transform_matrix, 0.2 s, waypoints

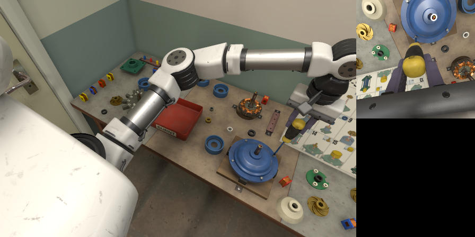R 676 -371 1034, -1 1 -100, 10 99 1, 30. Base. Camera 199 -266 1499, 54 34 -77, 53 -85 -1
matrix: -0.995 0.102 -0.007 0.676 0.102 0.995 0.013 -0.371 0.008 0.013 -1.000 1.034; gripper: 0.030
base: 0.000 0.000 0.000

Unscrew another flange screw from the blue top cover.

matrix: -0.982 0.188 -0.006 0.676 0.188 0.982 0.014 -0.371 0.008 0.013 -1.000 1.026; gripper: 0.020
